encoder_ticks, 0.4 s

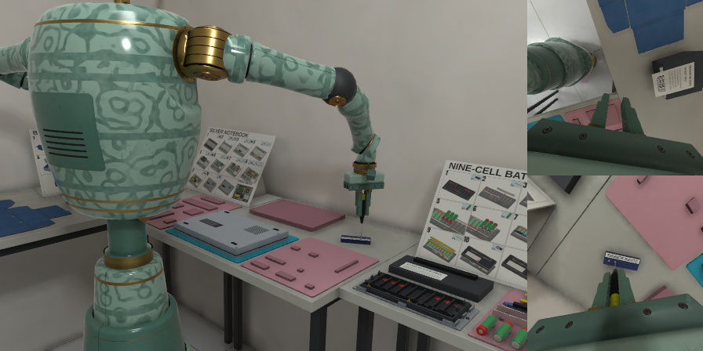R joints 75 55 -114 58 118 -62 -20, 458 -511 99, 0 -2 -100, -62 78 -1, 12. L joints 42 90 -71 131 90 -79 18, 264 386 199, 1 0 -100, 76 64 1, 22. Torso joints 467. Base. Camera -843 -793 506, 88 42 -22, 43 -90 1
2901,2672,756,2705,3395,1345,1815,12,2526,3068,1238,3535,3070,1153,2256,22,467,0,0,2048

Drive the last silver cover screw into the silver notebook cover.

2904,2674,756,2708,3394,1342,1817,0,2526,3068,1238,3535,3070,1153,2256,22,467,0,0,2048
